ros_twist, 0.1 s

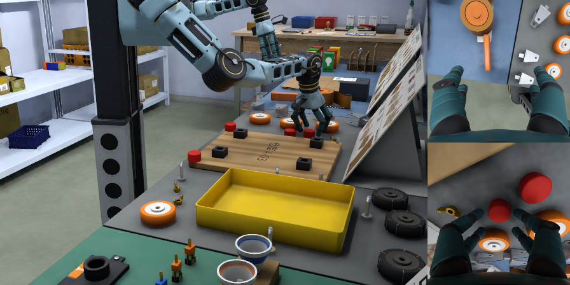R 518 23 866, 15 20 -97, -82 57 -1, 48, tips 19 -32 131, 19 32 131, -19 32 131, -19 -32 131. L 382 380 1036, 30 -8 -95, -11 -99 5, 112, tips 19 66 131, 19 -66 131, -19 -66 131, -19 66 131. Base. Camera 389 -1394 1316, -12 93 -34, 99 13 -1

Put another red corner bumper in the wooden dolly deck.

right_twist: {linear: {x: 0.000, y: 0.005, z: -0.001}, angular: {x: 0.00, y: 0.00, z: 0.00}}
right_gripper: {position: 0.048}
right_thumb: {thumb_x: 0.000, thumb_y: 0.000, thumb_z: 0.000}
right_index: {index_x: 0.000, index_y: 0.000, index_z: 0.000}
right_middle: {middle_x: 0.000, middle_y: 0.000, middle_z: 0.000}
right_ring: {ring_x: 0.000, ring_y: 0.000, ring_z: 0.000}
left_twist: {linear: {x: 0.000, y: 0.000, z: 0.000}, angular: {x: 0.00, y: 0.00, z: 0.00}}
left_gripper: {position: 0.112}
left_thumb: {thumb_x: 0.000, thumb_y: 0.000, thumb_z: 0.000}
left_index: {index_x: 0.000, index_y: 0.000, index_z: 0.000}
left_middle: {middle_x: 0.000, middle_y: 0.000, middle_z: 0.000}
left_ring: {ring_x: 0.000, ring_y: 0.000, ring_z: 0.000}
cmd_vel: {linear: {x: 0.000, y: 0.000}, angular: {z: 0.00}}
